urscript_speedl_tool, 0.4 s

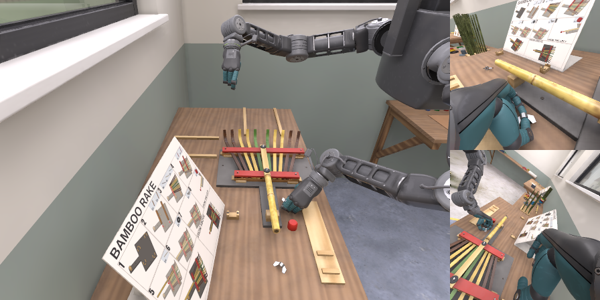R 34 349 987, 0 100 0, -12 0 -99, 25, tips 16 19 106, 16 75 108, 6 43 74, -10 40 66. L 204 665 690, -42 86 28, 55 -1 84, 0, tips 18 -34 106, 19 -54 107, 6 -43 70, -9 -40 61. Base. Camera 650, 0 54 84, 100 0 0

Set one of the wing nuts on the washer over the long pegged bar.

speedl(in_tool([0.000, 0.000, 0.000, 0.00, 0.00, 0.00]), a=5) # right
rq_move(189) # right
set_thumb([0.000, 0.000, 0.000]) # right
set_index([0.000, 0.000, 0.000]) # right
set_middle([0.000, 0.000, 0.000]) # right
set_ring([0.000, 0.000, 0.000]) # right
speedl(in_tool([0.011, 0.001, -0.021, 0.00, 0.00, 0.00]), a=5) # left
rq_move(255) # left
set_thumb([0.000, 0.000, 0.000]) # left
set_index([0.002, 0.003, -0.003]) # left
set_middle([0.000, -0.003, -0.005]) # left
set_ring([-0.001, -0.003, -0.004]) # left
set_base([0.000, 0.000, 0.000])
